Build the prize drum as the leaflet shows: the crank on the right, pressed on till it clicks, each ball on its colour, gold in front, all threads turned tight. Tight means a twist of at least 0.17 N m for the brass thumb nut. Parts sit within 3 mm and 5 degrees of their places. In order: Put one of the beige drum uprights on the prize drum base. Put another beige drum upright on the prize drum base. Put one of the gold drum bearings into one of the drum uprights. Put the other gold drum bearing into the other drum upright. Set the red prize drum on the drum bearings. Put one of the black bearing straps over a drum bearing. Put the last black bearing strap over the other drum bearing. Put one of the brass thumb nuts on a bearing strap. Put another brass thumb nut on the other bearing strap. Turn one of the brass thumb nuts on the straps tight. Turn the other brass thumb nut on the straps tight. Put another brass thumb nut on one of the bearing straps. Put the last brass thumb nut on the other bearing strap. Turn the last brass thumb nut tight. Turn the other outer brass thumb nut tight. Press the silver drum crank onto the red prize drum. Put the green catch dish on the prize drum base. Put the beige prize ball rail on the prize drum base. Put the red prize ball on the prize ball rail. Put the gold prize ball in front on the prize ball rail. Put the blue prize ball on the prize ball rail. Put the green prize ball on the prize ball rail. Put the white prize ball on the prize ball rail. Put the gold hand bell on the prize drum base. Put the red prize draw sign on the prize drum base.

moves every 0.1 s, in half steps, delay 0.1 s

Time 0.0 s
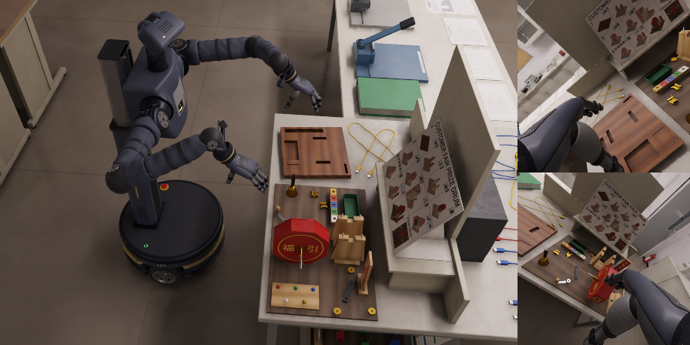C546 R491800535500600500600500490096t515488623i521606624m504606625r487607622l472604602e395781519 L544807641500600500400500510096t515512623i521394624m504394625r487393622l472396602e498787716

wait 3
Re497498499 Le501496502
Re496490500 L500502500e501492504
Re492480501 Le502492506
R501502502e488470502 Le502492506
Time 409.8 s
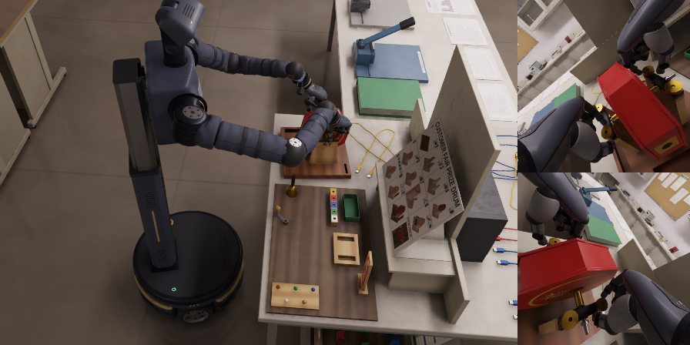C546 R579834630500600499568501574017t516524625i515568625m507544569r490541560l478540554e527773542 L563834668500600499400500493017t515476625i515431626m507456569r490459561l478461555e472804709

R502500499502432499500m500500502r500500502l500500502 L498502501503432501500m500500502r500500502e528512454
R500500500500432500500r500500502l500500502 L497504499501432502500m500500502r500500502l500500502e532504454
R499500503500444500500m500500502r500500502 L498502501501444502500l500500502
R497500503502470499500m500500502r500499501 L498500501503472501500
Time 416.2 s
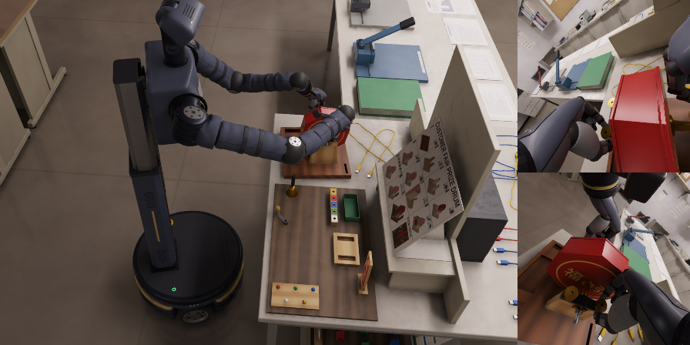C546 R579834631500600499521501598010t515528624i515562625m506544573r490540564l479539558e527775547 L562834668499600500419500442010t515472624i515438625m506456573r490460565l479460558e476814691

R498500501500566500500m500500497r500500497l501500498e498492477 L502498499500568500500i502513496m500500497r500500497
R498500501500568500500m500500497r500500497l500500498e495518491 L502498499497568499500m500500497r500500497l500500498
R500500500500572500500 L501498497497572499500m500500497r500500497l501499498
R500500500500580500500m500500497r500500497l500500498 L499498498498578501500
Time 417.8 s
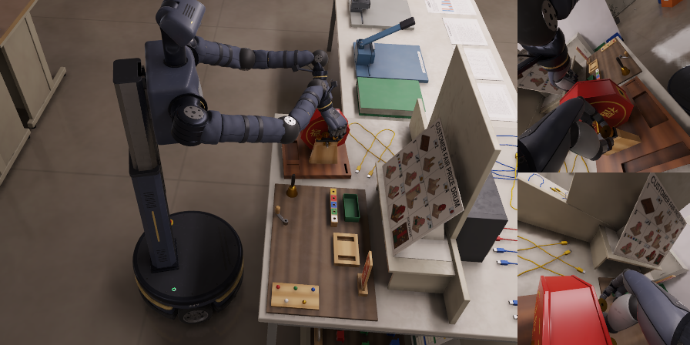C546 R579834630501600500578499437010t515529624i516562625m506545563r490543556l478542551e524777574 L562834667499600500486500599010t515471624i515438625m507455563r490457556l479458551e486794703

R498498501499494503500t500501500i500499500r500499500 L498498501500492500500t500499500i500501500
R498498501501456502500t500499500i500501500 L498498501502454499500t500501500i500499500
R500500500500414500500t500497500i500502500 L500500500502414499500t500503500i499498500
R499500496500396500500t499496500i500503500e516490394 L499500498502398499500t500504500i499497500e436548528
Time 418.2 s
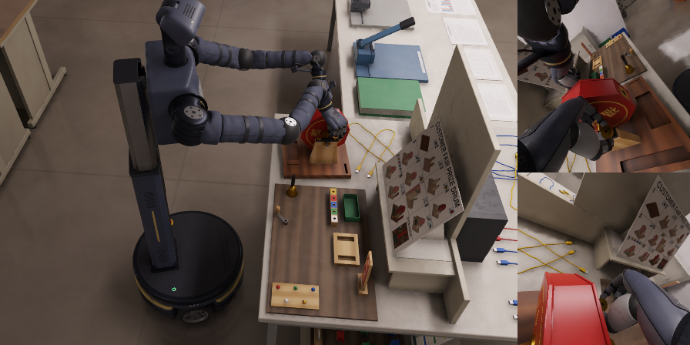C546 R579834631500600500586500449011t515528624i515564626m506545563r490543556l478542551e525777569 L563834667499600500471499596011t514472625i515436626m507455563r490457556l479458551e483796705

R497500499501392502500 L499498498500394500500i500497500e446556503
R498500501501392502500 L501500502500392500500i500497500m500500501r500500501
R500500500503392501500i500502500m500499503r500499502l500499502e501482427 L501502502502392499500m500500502r500501502l501502503e475542473
R502498499503404501500t501500500m500499506r500499503l500499503 L500500500501404497500t501500500m500502507r500502506l500502505
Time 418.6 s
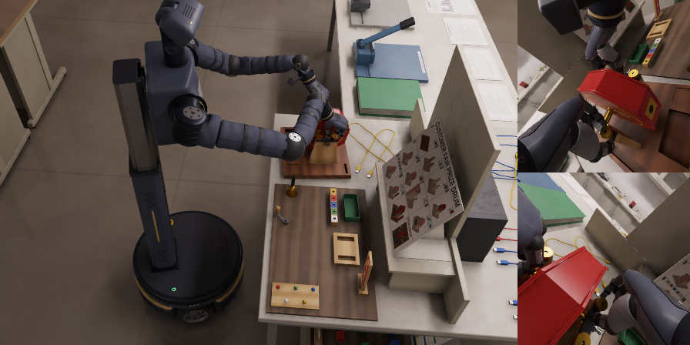C546 R579834630499600498596501526016t514524624i515567626m506545563r490542556l478542551e527775549 L562834667499600500411499546017t514476625i515433626m507455563r490457556l479458551e472807708

R501498497502420499500r500499503e500486472 L499500498501420497500m500502507r500501504l500501504
R502498499502430499500r500499506l501498505 L500500500503430501500m500500505r500503504l500501502
R503498501503432501500m500500502 L501502502501432502500m500499504r500502503l500500502
R500500500503432501500m500500502l500500503 L500502500501432502500m500500502r500501503
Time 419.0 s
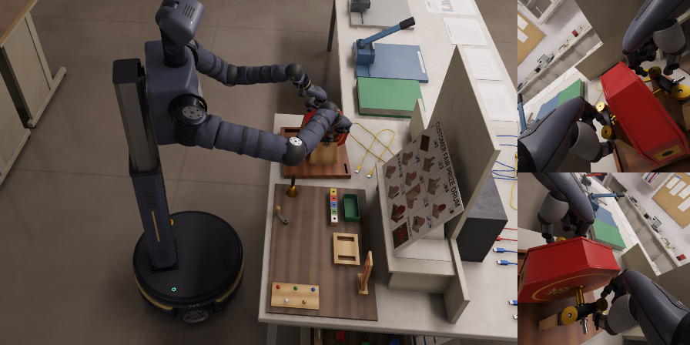C546 R579834630500600498561501579017t515524624i515569626m506544568r490541560l478540555e527772542 L562834668500600500401500484017t515476625i515431626m507457570r490459561l478460556e471813699

R500500500502432499500m500500502r500500502l500500502 L499502498503432501500m500500502r500500502
R500500500500438500500m500500502r500500502 L499500498503438501500m500500502r500500502l501500502e532494458
R498500501500462500500m500500502r500500502 L499502498501462502500r500500502
Rm500500502l501500501
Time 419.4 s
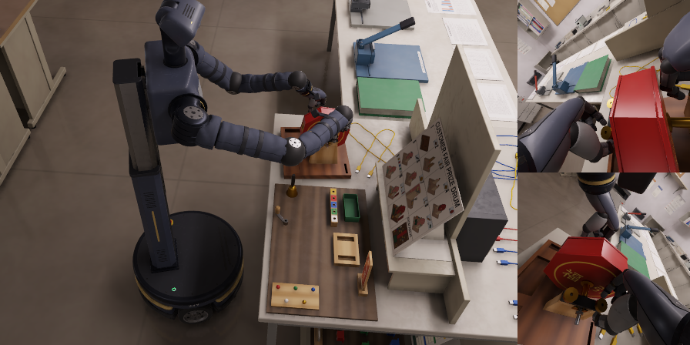C546 R579834630500600499516501599017t515524624i515569626m506544571r490540564l478539558e527776547 L563834668500600500421500438017t515476625i515431626m507456572r490461564l478460558e476814689

R498500501500498500500m500500502r500500501 Lm499500501r500499501l500500501
R500498500m500500502
Rm500500502
hold
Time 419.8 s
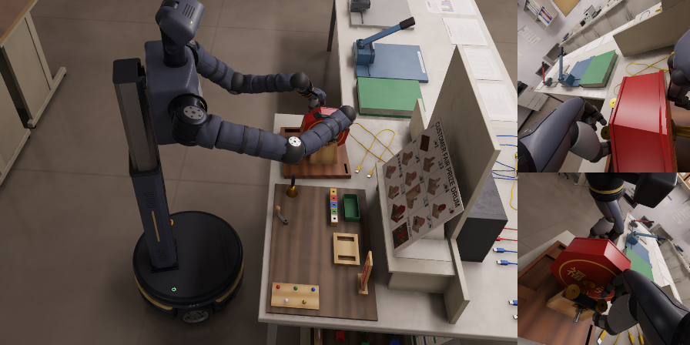C546 R579834631500600500510500599017t515524624i515569626m507543573r490540566l479539559e527776549 L563834668500600500425500434017t515476625i515431626m506456574r490460566l479461559e477814688

hold
Rt500501500i500498500 Lt500499500i500503500
Rt500505500i500494500 Lt500494500i500507500
R500500500500502500500t500505500 Li500508500
R502500499t500505500i500494500 L500500500500502500500t500495500i501508499
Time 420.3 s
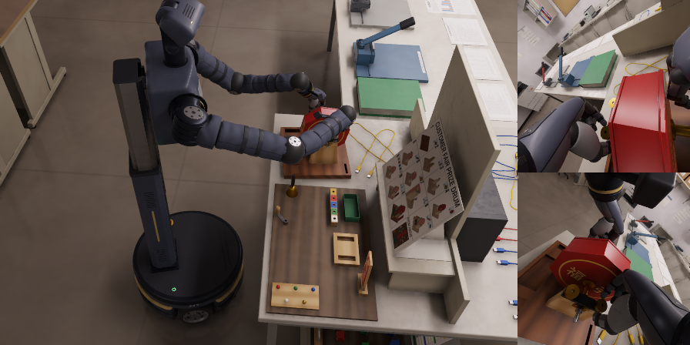C546 R579834631500600500510500599014t515526624i516567626m507543574r490540566l479539559e527776549 L563834668500600500425500434014t515474625i515434626m506456574r490460566l478461559e477814688

Rt500501499i500498499 Lt500497499
Rt500506498i501493498m500500499r500500499 Lt501492498i502510497m500500499r500500498l500500499
R500500500500506500500t501511497i502489496m500500497r500500497l500500498 L500500500500506500500t501487496i502514495m500500497r500500497l501500497
R500500500500532500500t501515496i502487496 L500500500500530500500t501485496i502514495
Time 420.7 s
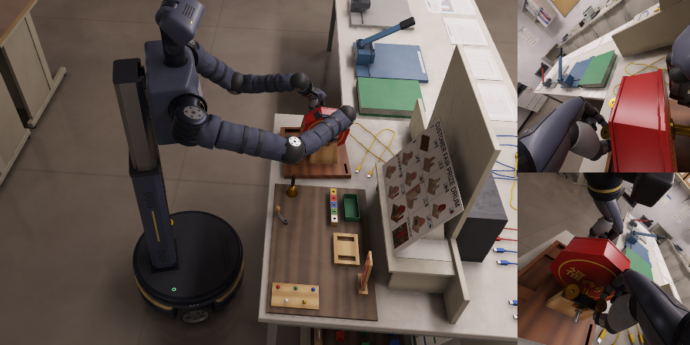C546 R579834631500600500511500599012t515527624i516563626m507543574r490540566l479539559e527776549 L563834668500600500424500435011t515473625i516437626m506456574r490460566l478461559e477814688

R502498499500556500500m500500497r500500497l501500497 L497500499500556500500m500500497r500500497
R499498498500566500500m500500497r500500497 L497498499500568500500m500500497r500500497l501500498
R500498500499570498500t501509498i500492498m500500497l501501498e499498479 L500498500500572500500m500500497l500500498e478484557
R500498500500574500500t501511497i501490497m500500497r500500497l500500498 L501500502500572500500m500500497r500500497l500500498
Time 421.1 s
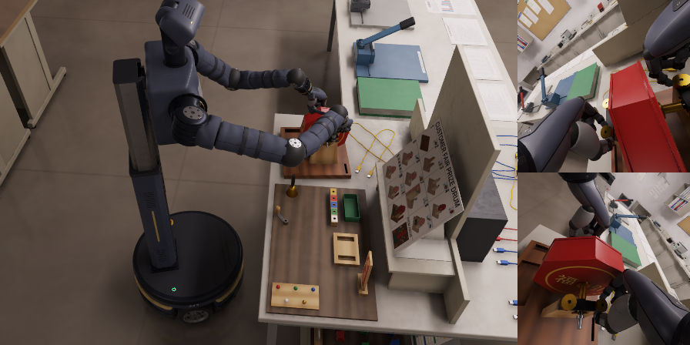C546 R579834630500600499545501589010t515528624i516562625m507544570r490540562l479539556e527773543 L562834667499600501406500465010t516472624i516438626m506456570r490460562l479461556e473813696

R499500498500578500500t502512497i501488496m500500497l500500498 L500498500498576501500m500500497l500500498
R501500497499582498500t502512497i502487496m500500497r500500497l500500498 L500498500498582501500m500500497r500499497l500499498
R500498500499588498500m500500497l500501498 L498500501497588499500
R500498500500592500500m500500497r500501498l500501498 L498498501497592499500m500500497r500499498l500499498
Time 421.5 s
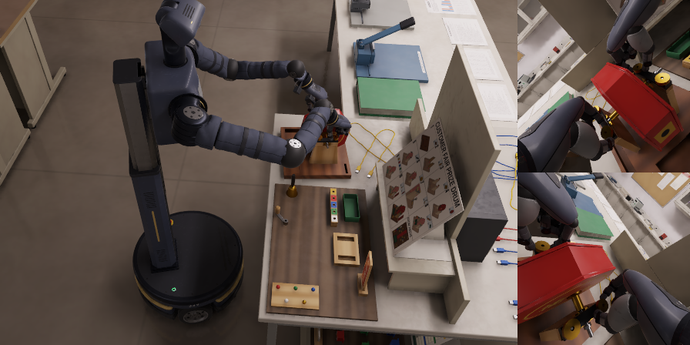C546 R579834630500600499587501550009t515529624i516562625m507544566r490540559l479540554e527775544 L563834667499600501403499523010t516472624i516438626m506456566r490460559l479460553e471808706

R500498500500594500500 L499498503498594501500
R500498500500596500500e495506585 L500498500498594501500
R498498501499594498500m500501499r499501499l500501499 L500498500498594501500m500499499r500499499l500499499
R497498499497594499500 L500498500498594501500
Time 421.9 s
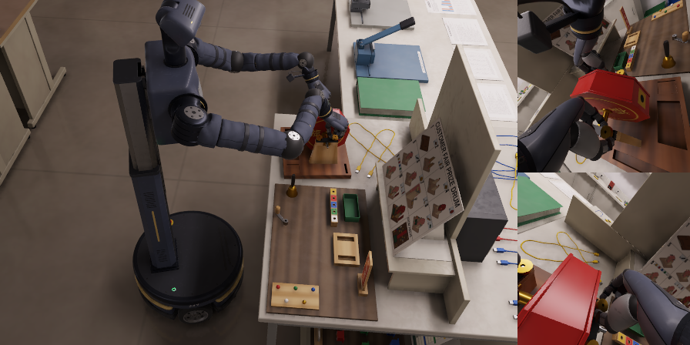C546 R579834630500600501598500481009t515529624i516562625m507544564r490541557l479541552e526778559 L562834667499600501441499580010t516472624i516438626m506456564r490459557l478459552e476801709

R496498500498570501500 L499496498498570501500
R496500500499532503500r500501499 L499496498498532501500r499499499
Rt502510498i501490497 L499496498500508500500
Rt501506499i500493498
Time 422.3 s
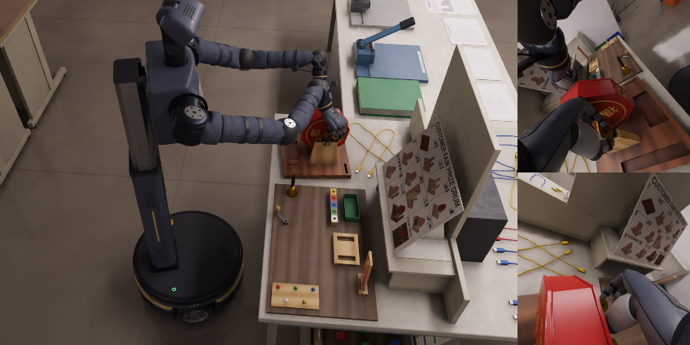C546 R579834630500600500578500437009t515529624i516562625m507545563r490542556l478542551e523778574 L562834667499600500486500599010t516471624i516438626m506455563r490458556l478458551e486794703

Rt501507499i501492498r500501500
Rt500509498i501490497 Lt500489497i502512497r500499500
Rt501510498i502489497 Lt499491497i501510497
Rt501511497i502487496 L498494501
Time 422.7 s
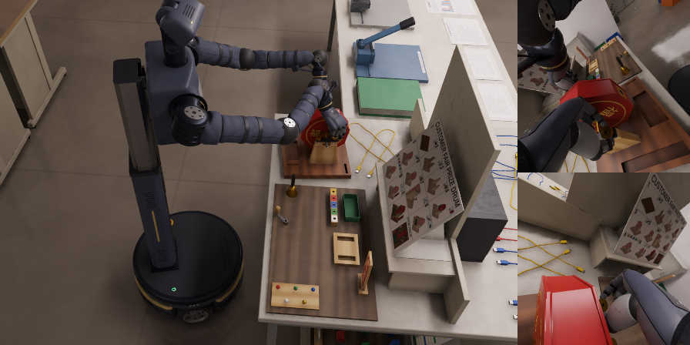C546 R579834630500600500578500437010t516529624i516563625m507545563r490543556l478542551e523778574 L562834667499600500486500599011t516472624i516437626m506455563r490457556l478458551e486794703

Lt499494499i500507498m500500501l501500501
Lt500493499i501508498r500500501
Rt500511497 Lt500492498i501509497
Ri501486496 Lt501490497i502511497
Rt500508498i501490497 Lt500493498i501508498
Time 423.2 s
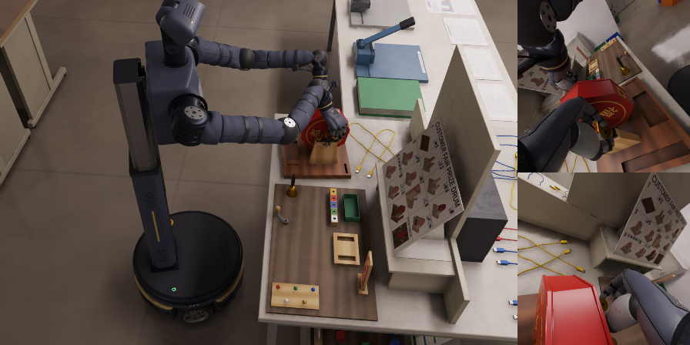C546 R579834630500600500578500437009t516530624i516563626m507545563r490543556l478542551e523778574 L562834667499600500486500599011t515472624i515437626m506455564r490457557l479458552e486794703

Rt500502499i500497499 Lt500498500i500502500
R498498501500490500500t500499500i500501500 L499496498500490500500t500502500i500499500
R498500501500448500500t500498500i500502500e515494443 L500498500502448499500t500503500i500498500
R500500500500406500500t500496500i500503500 L500500500502408499500t500504500i500497500
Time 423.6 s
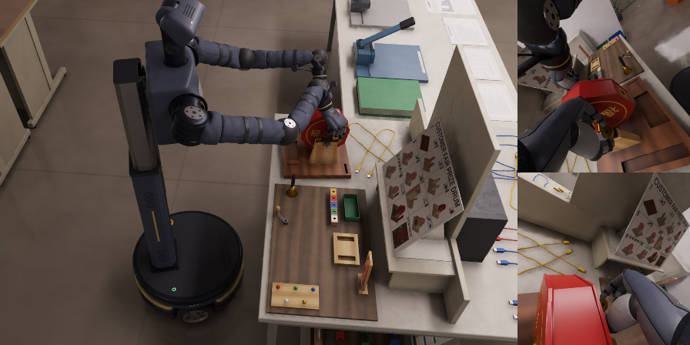C546 R579834631500600500583500444011t516529624i515565626m507545563r490543556l478542551e523778573 L563833667499600500477499597013t515473624i515436626m506455564r490457557l479458552e486794704

R499498498500392500500t500496500 L497500499500394500500t500504500i500496500e434554524
R499498498502392499500i500503500m500500501r500500501l500500501 L499500496499392498500t500502500e445560497
R499498498503392501500t500499500m500499505r500498503l500500503 L500502500500392500500i500497499m500500502r500501501l500501501
R500498500501394502500t499500500m500498507r500497504l500499503e502474431 L500500500500394500500t500499500r500500503
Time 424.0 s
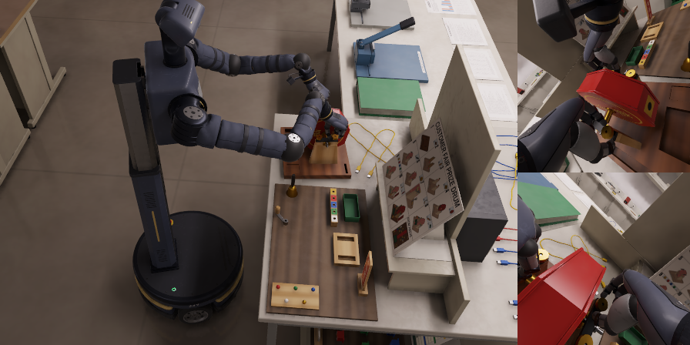C546 R579834630500600499598501520017t516525624i516568626m507545563r490543557l478542552e527777552 L562833667499600500414499552018t515477624i515432626m506455564r490457557l479458552e473805708

R503498501502406499500m500499507r500497504l501498505 L500500500502406499500i500499500m500502507r500502505l501503503
R503496501504422499500m499500506r500499506l500499503 L500502500502422499500m500502508r500501504l501503504
R502498499503430501500m499500502l500500503 L500502500502430499500i500501500r500500503l500501505
R502498499503432501500m500500502l500500502 L500502500503432501500m500500502r500500502
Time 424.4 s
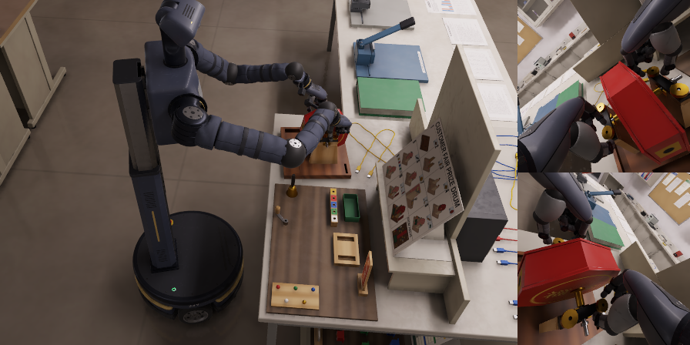C546 R579834631500600499564501577016t515525624i516569626m506543572r490540563l478540556e527773542 L563833668500600499401500487017t515476624i515430626m506457572r490459562l479462556e471812702

R502498499503432501500m500500502r500500502 L499502498501432502500m500499502r500500502l500499503
R502500499500432500500 L499502498501432502500r500500502
R498500501502442499500r500500501l501500501 L499502498503442501500r500500502e527496458
R498500501502468499500 L497502499503470503500r500501501
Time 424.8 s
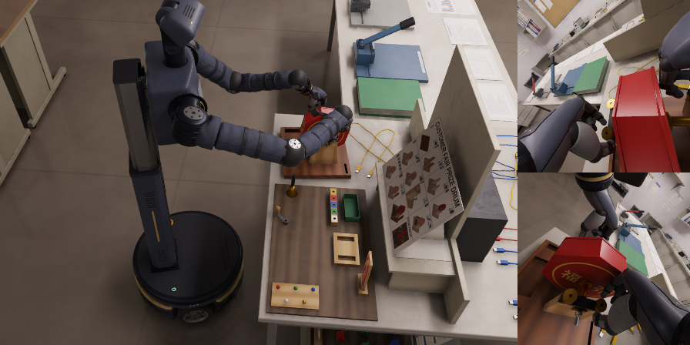C546 R579834630500600500519501598016t515525624i516569626m506543574r490540566l478540558e527776546 L563833668501600499420500441017t515476624i515431625m506456574r490459564l479461559e475815691

Ri499500499 L498500501r500501501
Rl500499501 Lr500501501
Ri499500500 L499500498500500500500
hold
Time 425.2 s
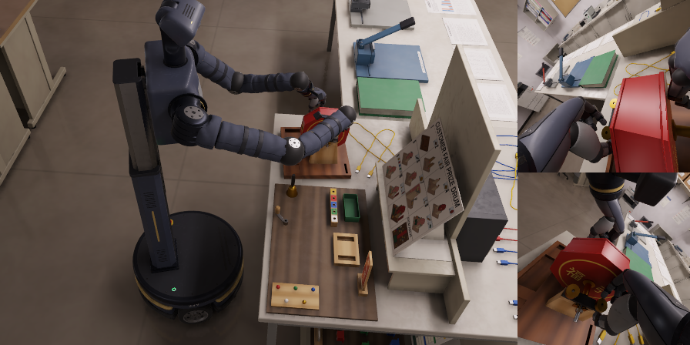C546 R579834630500600500510500599016t515525624i515568625m506543574r490540566l479539559e526777548 L563833668500600500425500434017t515476624i515431625m506456574r490460566l479461559e478814688

hold
hold
L498500501
R498500501 L498502501
L498504501
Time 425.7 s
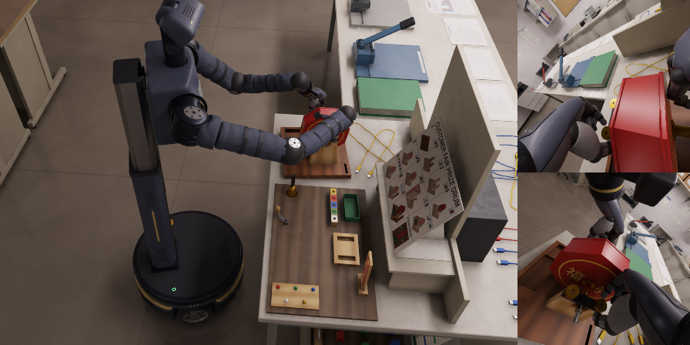C546 R579834631500600500510500599016t515525624i515569626m506543574r490540566l479539560e526777548 L563833668500600500425500434017t515476624i515431625m506456574r490460566l479461559e478814688

hold
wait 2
R500500500t500504500i500494500 Lt500495500i500505500
hold
R500500500498502501500t500504500i501494500 Lt500495500i500505500
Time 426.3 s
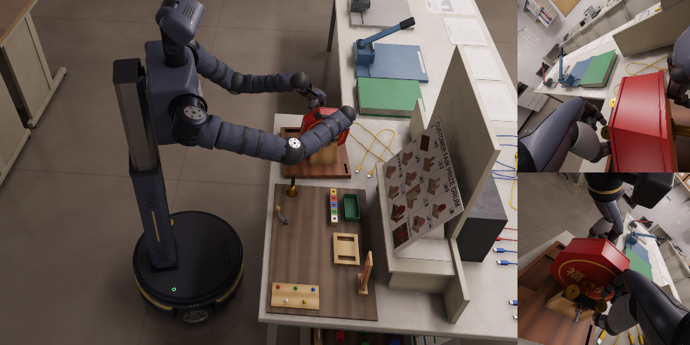C546 R579834631500600500510500599015t515526624i515568626m506543574r490540566l479539560e526777548 L562834668500600500425500434016t515475624i515432625m506456574r490460566l479461559e477814688

Rt500499500i501494500 L500500500500502500500t500501500i500505500
Rt500502500i500496499 L500500500t500499500i500501500
R502500499500506500500t501507498i501492497m500500498r500501498l500500498 L500500500500506500500t500494498i500505498m500500499r500500499
R502500499500530500500t501513497i502489496m500500497r500500497l501500497 L500500500500530500500t501488497i501509497m500500497r500500497l500500498
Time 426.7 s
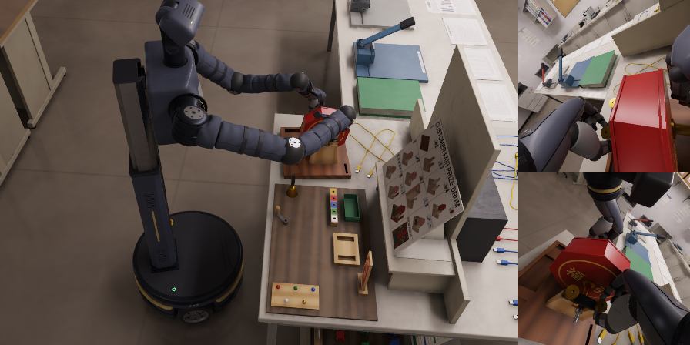C546 R579834631500600499511501599011t515527624i515563626m506543574r490540566l479539560e526777549 L562834668500600500424500435013t515474625i515436626m506456574r490460566l479461559e477814688

R501500497499556498500t501514496i502489496m500500497r500500497e504478464 L500500500500556500500t501485496i502512496l501500497
R499500498499568498500i501488497m500500497r500500497l501501497e502478465 L500498500500568500500m500500497r500500497
R500500500502570499500m500500497r500500497e497506480 L500498500498572501500m500500497r500500497l501499498
R500498500502572499500t502512497m500500497r500500497l500500498 L500498500497572499500t499488497m500500497r500500497l500500498
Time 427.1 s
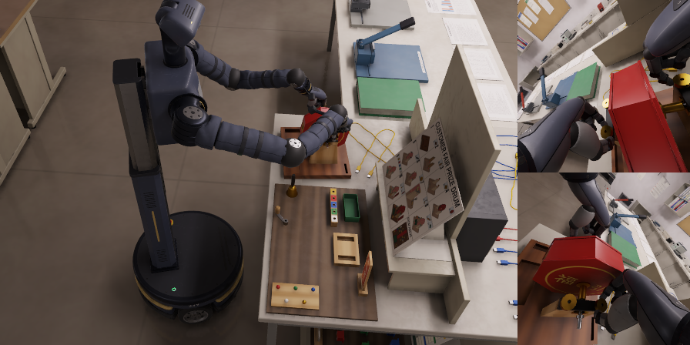C546 R579834630500600499545501589009t514529624i516562625m506543571r490540563l479539556e527774543 L562834668499600501406500465009t516471624i516437625m506456571r490460563l479461557e473813696

R500500500500578500500t503512497i502488496m500500497r500500497l500500498 L502498499497576499500m500500497r500500497l500500498
R500500500500584500500 L502498499498582501500m500500497r500500497l500500498
R500500500500588500500m500500497r500501497l500501498 L500498500498588501500
R500500500500592500500 L500498500497592499500m500500497r500499498l500499498
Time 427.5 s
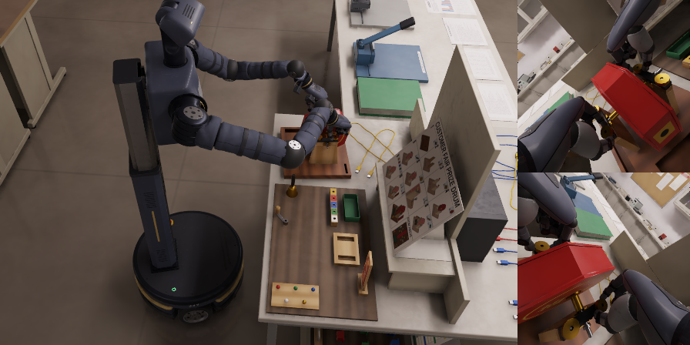C546 R579834630500600500587500550009t514529624i515562626m506543567r490540559l479540554e526776544 L562834667499600501403498523009t516471624i516437625m506456567r490460560l479460554e471809706

R500500500498594501500m500500497l500501498 L500498500497594499500
R498500501498594501500m500501498r499501499 L500498500497594499500m500500497r500499498l500499498
R498498501498594501500e490502593 L500498500497594499500
R497500499498594501500 L500498500498594501500
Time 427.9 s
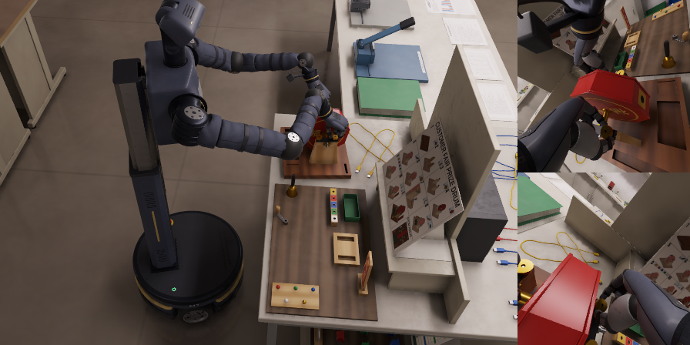C546 R579834630500600500598500482009t515529624i516562625m506544564r490541557l478541552e525779559 L562834667499600501440499580009t516470624i516437625m507456564r490459557l478459552e476801708

R497500499498570501500m500501499r500501499l500501499e486488578 L499496498498570501500m500499499r499499499l500499499
R496498500498532501500 L499496498499532498500
R496498500
L499498498500500500500i502512497r500498500
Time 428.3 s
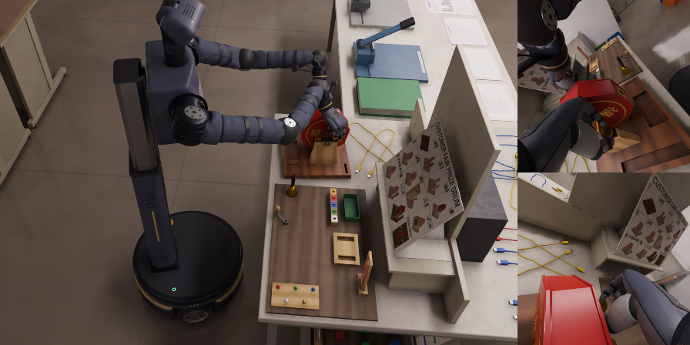C546 R579834630500600500578500438010t515529624i516562625m506545563r490542556l478542551e523778573 L562834667500600500486500599009t516470624i516437625m507455563r490458556l478458551e486794703

hold
Rr500501500 Lt499489497
Rt501506499i501494499 Lt499495499i500505499r500501500
Rt500499500i500501500r500499500 Lt500501500i499500500
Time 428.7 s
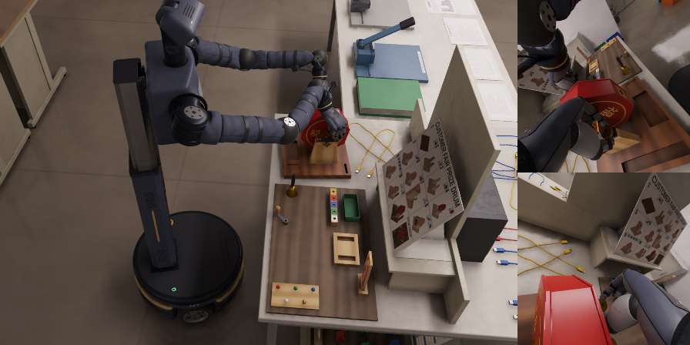C546 R579834630500600499578500437010t515529624i516562625m506545563r490543556l478542551e523778574 L562834667500600500486500599010t516471624i516437625m507455562r490457556l478458551e486794703

R500500500500472500500t500498500i500501500r500499500 L500498500501470502500t500501500i500498500
R501500502500424500500t500497500i500502500 L500500500503424501500t500502500i500497500
R499500498500396500500t500496500i500503500e520492392 L498500501502398499500t500502500
R497500497501392502500 L497500499499392498500e438558510
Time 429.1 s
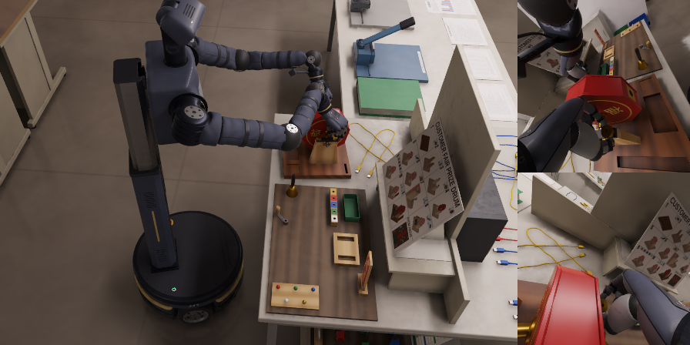C546 R579834630500600499598500480015t515526624i516565626m506545563r490542556l478542550e526777560 L563834668499600501442499581014t516473624i516434626m507455562r490458556l478458551e477800709

R499498498501392502500i500503500m500500501r500500501l500500501 L499500498499392498500t500502500i500499500m500501503r500501502l500501501
R500500500503392501500t500501500m500499505r500500503l501498503 L502502499500392500500i500498500m500501506r500501504l501502505e471546474
R500500500503400501500t500501500m500498507r500499503l501498505e503478444 L503500501502400499500l500501504
R502500499503416501500m500498508r500499507l501497504 L500500500502416499500t499500500r500501506l501502504
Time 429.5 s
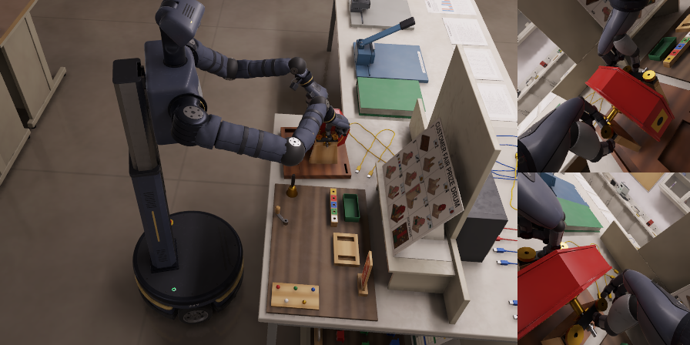C546 R579834630500600498587501549017t515525624i516568626m506544566r490542558l478541552e527776546 L563834667499600500403499524016t516475624i516432626m507456567r490459559l478460553e470809706

R504498499503428501500m500500506r500499505l500499505 L500500500502428499500t499500500m500500502r500501505l501501504
R500498500503432501500m500500504 L501502502503430501500m500500502r500501505l501501504
R500498500502432499500i499500499r500500502l500501503 L500502500501430502500m500500502r500500502l500500502
R502500499502432499500r500500502l501500502 L500500500501432502500m500500502r500500502l500500502
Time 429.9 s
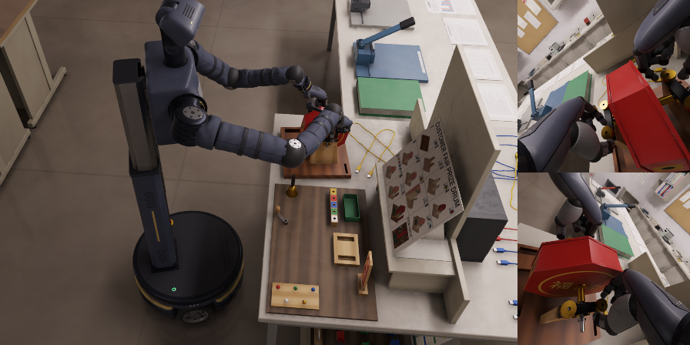C546 R579834631500600499548501588016t515525624i516568626m507543573r490541564l478539558e527774542 L563834668500600500405500468016t515475624i516431626m507456570r490460565l479461558e472814697

R500502500500434500500m500500501r500500502 L498500501503434501500m500500502r500500501l500500501e528496454
R499500503500454500500 L497502499503456501500m500500502
L497502499503482501500m500500502
R498500501500496500500 L498500501m500500502
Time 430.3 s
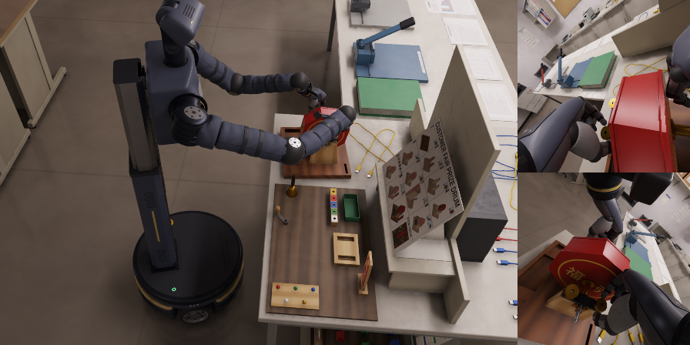C546 R579834630500600500511500599016t515525624i515568625m507543574r490540566l479539560e526777548 L563834668500600500424500434016t515475624i516431626m507456572r490460566l479461559e476815688

hold
Lm499500502
hold
Lm500500501
Rt500504500i500496500 L500500500t500494500i499506500
hold
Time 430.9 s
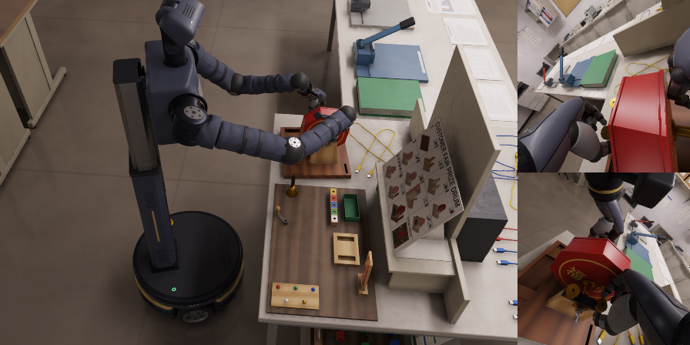C546 R579834631500600500510500600016t515525624i515568625m507543574r490540566l479539560e526777549 L563834668500600500425500434016t515475624i516431626m506456574r490460566l479461559e477814687

R500498500500502500500t500504500 L500500500498502501500i500506500
Rt500499500i501496500 Lt500501500i501507500
Ri500496500 Lt501496499i501505499
R501500502i500496500 Lt501490497i501509497m500500498r500499498l500500498
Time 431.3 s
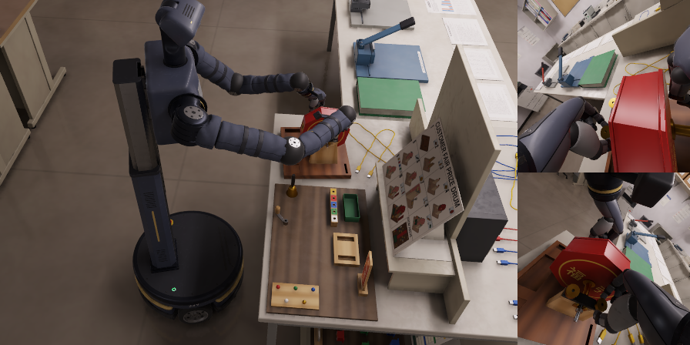C546 R579834630500600500511500599012t515527624i515565625m507543574r490540566l479539560e526777548 L563834668500600500424500435011t515472625i515437626m507456574r490460566l479461559e477814687

R500500500500512500500t500504499i500498499 L500500500500512500500t501484495i502512495m500500497r500500497l501500497
R501500497499540498500t501510498i501494498m500500498r500500498l500501498 L500500500500540500500r500500497e486496537
R501500497499562498500t501515497i502490497m500500497r500500497l500500497 L500500500500562500500t501485496i502512496m500500497r500500497l501499497
R500500500500568500500i502489497m500500497 L500498500500568500500t501486496m500500497r500500497
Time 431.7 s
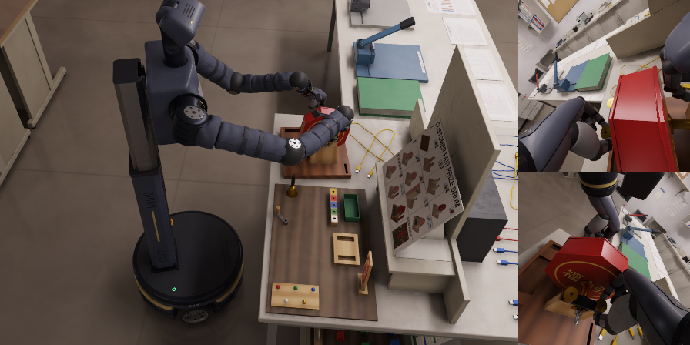C546 R579834631500600499524501597011t515527624i515563625m507543574r490541565l479539559e527776546 L563834668499600500416499446009t515471624i515438625m507456572r490460563l479461557e475814691

R500500500501570502500i501488496m500500497r500500497l501500497 L500498500500570500500m500500497r500500497l500500498
R500500500502570499500m500500497r500500497 L500500500497572499500m500500497r500500497l500500498
R500500500500576500500t502512497m500500497l501501498 L500500500497576499500
R500500500500584500500m500500497r500500497l500500498 L500498500498582501500m500500497r500499497l500499498
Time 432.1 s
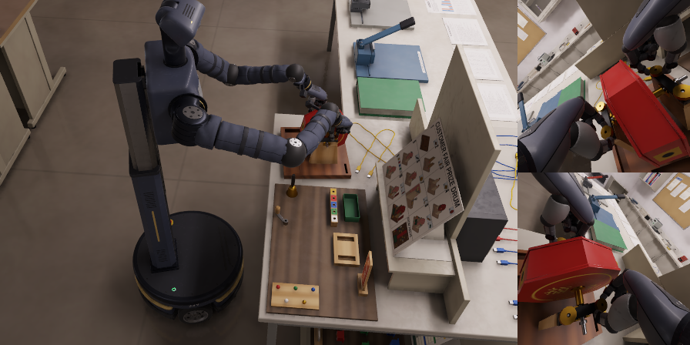C546 R579834630500600500569500572009t514529624i515562625m507543570r490540561l479539555e527772542 L563834668499600501400499495009t516471624i515438625m507456569r490460560l479460554e471812702

R501500502500590500500 L500500500498588501500
R500500500500592500500i502488496m500500497r500501497l500500498 L500500500497592499500m500500497l500499498
R500500500500594500500 L498498501497594499500m500500497r499499499
R500498500498596501500m500500497l500501498e494506588 L500498500498594501500
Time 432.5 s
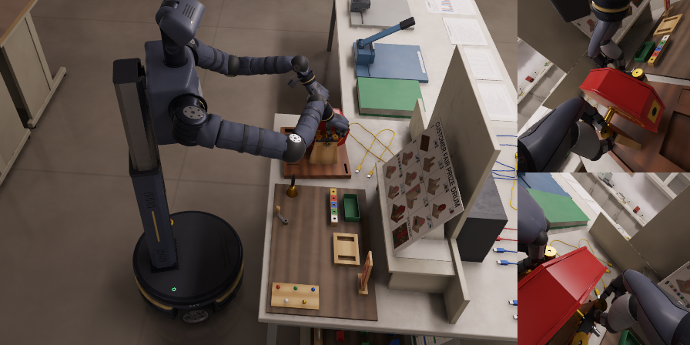C546 R579834630500600500599500514009t514529624i515562625m507544567r490541558l479539553e527775551 L563834667499600501418499557009t516471624i515438625m507456565r490459557l479459552e472805709

R500498500498596501500m500501498r499501499 L500498500498596501500
R500498500497592499500 L500498500498592501500t499487497i502513496m500499499r500499499l500499500
R497498499498562501500 L499498498497562499500
R496500500498526501500i502489497m500501499r500501499l500501499 L499496498500526500500
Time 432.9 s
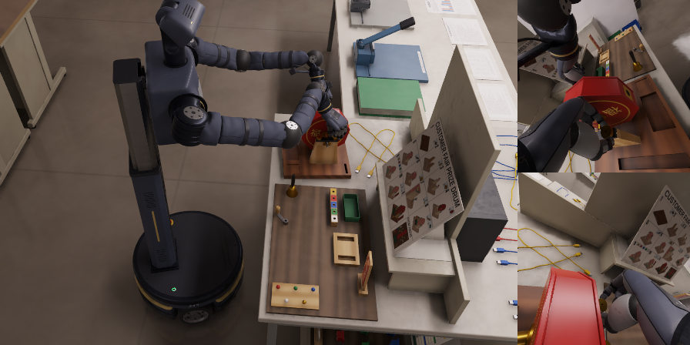C546 R580834630500600500584500446010t514528624i515562625m507544564r490542557l479540551e524777570 L563834667499600500475500597009t516471624i515438625m507456563r490458557l478459551e484796704

hold
L499498498500500500500
hold
L498498501
